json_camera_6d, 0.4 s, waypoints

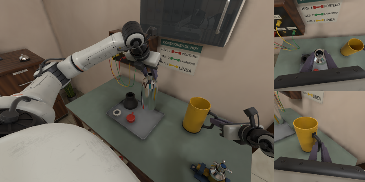R 379 144 602, -3 -3 100, 100 -4 3, 13. L 67 -78 605, 30 35 89, 85 32 -42, 42. Base. Head 48 37. Camera 599, 0 -80 -60
{"right": {"position": [0.379, 0.144, 0.602], "rotation": [-0.036, -0.999, -0.028, 0.999, -0.037, 0.033], "gripper": 0.013}, "left": {"position": [0.067, -0.078, 0.605], "rotation": [0.434, -0.878, 0.200, 0.849, 0.324, -0.419], "gripper": 0.042}, "base": [0.000, 0.000, 0.000], "head": [0.840, 0.649]}

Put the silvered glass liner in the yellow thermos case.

{"right": {"position": [0.363, 0.154, 0.587], "rotation": [-0.032, -0.999, -0.035, 0.999, -0.033, 0.039], "gripper": 0.000}, "left": {"position": [0.116, -0.128, 0.538], "rotation": [0.533, -0.837, 0.126, 0.752, 0.401, -0.523], "gripper": 0.001}, "base": [0.000, 0.000, 0.000], "head": [0.839, 0.649]}
